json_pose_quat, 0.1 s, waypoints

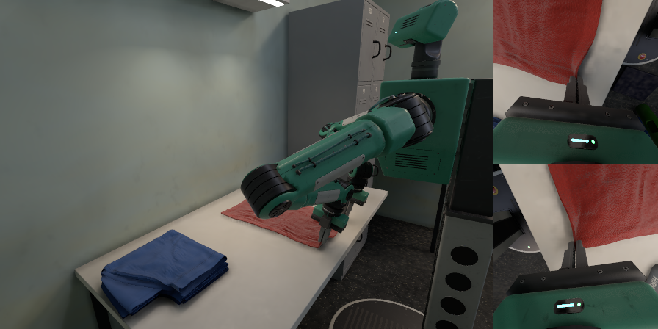R 264 -22 34, 21 -1 -98, 98 -6 21, 4. L 278 217 33, 22 -2 -98, -97 5 -22, 3. Base. Camera 0 1029 572, 57 -77 -29, -81 -58 -4
{"right": {"position": [0.264, -0.022, 0.034], "rotation": [0.075, 0.723, 0.683, 0.073], "gripper": 0.004}, "left": {"position": [0.278, 0.217, 0.033], "rotation": [0.075, -0.684, 0.721, -0.082], "gripper": 0.003}, "base": [0.000, 0.000, 0.000]}

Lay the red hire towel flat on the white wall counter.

{"right": {"position": [0.260, -0.022, 0.034], "rotation": [0.065, 0.724, 0.684, 0.065], "gripper": 0.018}, "left": {"position": [0.274, 0.217, 0.034], "rotation": [0.063, -0.685, 0.722, -0.070], "gripper": 0.019}}
